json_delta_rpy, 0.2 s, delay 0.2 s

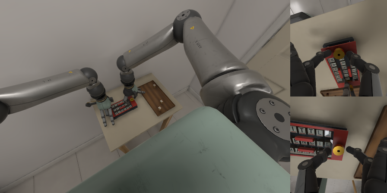R 513 -171 864, 0 0 -100, 21 -98 0, 36, tips 0 -28 145, 23 98 133, 0 26 146, -23 101 131. L 512 -3 864, -1 -1 -100, 95 -32 0, 35, tips 0 27 145, 23 -101 130, 0 -25 146, -23 -102 130. Base. Head -31 56. Camera 117 -39 1500, 48 -29 -83, -52 -85 0

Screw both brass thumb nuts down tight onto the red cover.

{"right": {"position": {"x": 0.3, "y": 0.0, "z": -0.6}, "rotation": {"roll": 0.3, "pitch": 0.4, "yaw": 13.3}, "grip": 0.28, "index": {"index_x": 0.0, "index_y": -1.0, "index_z": 0.8}}, "left": {"position": {"x": -0.4, "y": 0.2, "z": 0.5}, "rotation": {"roll": 0.7, "pitch": 0.1, "yaw": 23.9}, "grip": 0.27}}
